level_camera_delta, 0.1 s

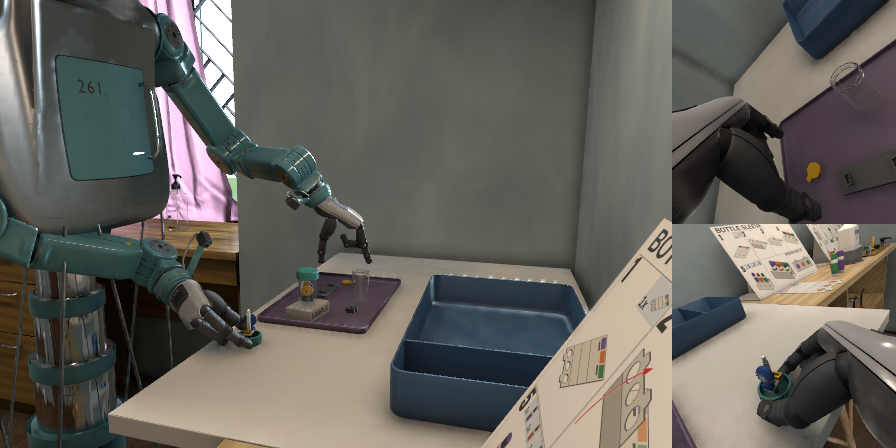R -143 314 782, 82 57 4, 6 -2 -100, 21, tips 17 20 125, 15 70 126, 7 44 66. L 20 261 1092, 0 99 15, -100 0 -1, 58, tips 15 3 124, 15 -98 126, 6 -43 74. Base. Camera 326, 0 17 99, 100 0 0

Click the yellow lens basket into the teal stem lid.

R500500500500500500502t500498500i500501500m500500500 L500503502508498500486t500488492i500507499m500499500
